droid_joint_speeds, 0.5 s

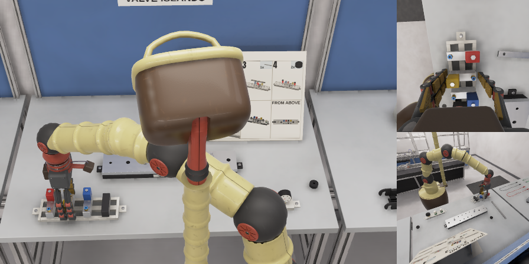R joints -52 15 47 57 0 60 -34, 435 525 39, 0 0 -100, 100 -6 0, 81. Torso joints 135. Base. Camera -616 262 1386, 69 -8 -72, -10 -99 1

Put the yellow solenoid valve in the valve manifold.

[0.00, -0.01, -0.01, 0.01, 0.00, 0.01, 0.00, 0.53, 0.000, 0.000, 0.000, 0.000]
